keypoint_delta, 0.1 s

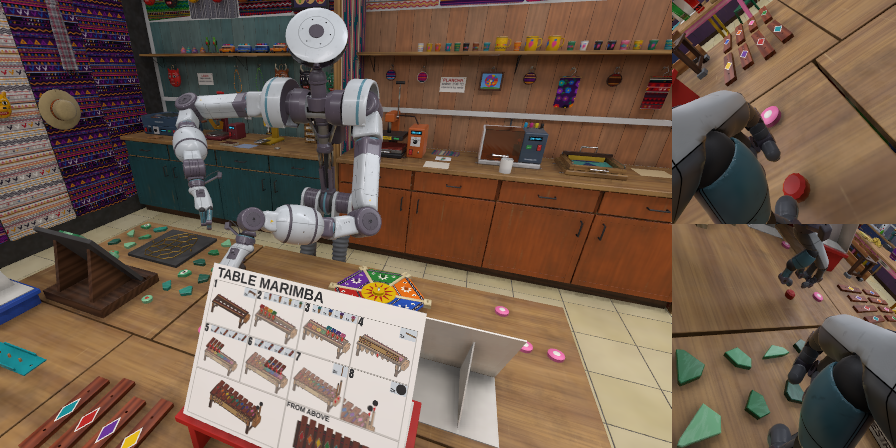R -538 620 1290, -1 100 -1, 37 0 -93, 31, tips 24 22 136, 24 94 137, 9 54 93. L -343 694 930, 1 100 0, 35 0 94, 26, tips 24 -26 133, 25 -91 135, 8 -54 93. Base. Camera 1536, 0 43 90, 100 -1 0

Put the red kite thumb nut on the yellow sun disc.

R500500500502500496499500504t500500500i500499499m500500500 L499517496502500504499500496t500500500i500501500m500499500 B500500500
